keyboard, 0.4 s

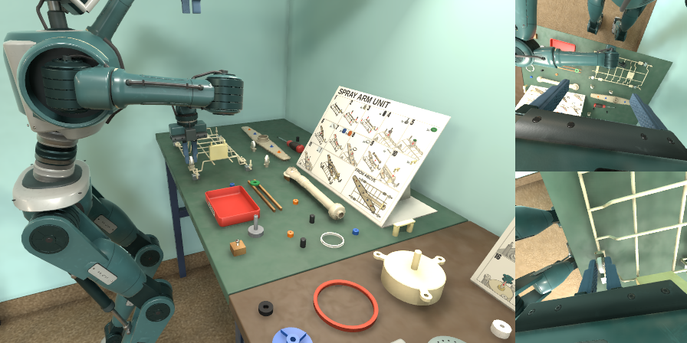R -219 417 1003, 1 100 1, 92 -1 40, 15. L -178 -27 979, -1 100 1, -40 -2 92, 110. Base. Camera 466, 0 42 91, 100 0 0

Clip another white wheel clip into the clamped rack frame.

R> r5 z11
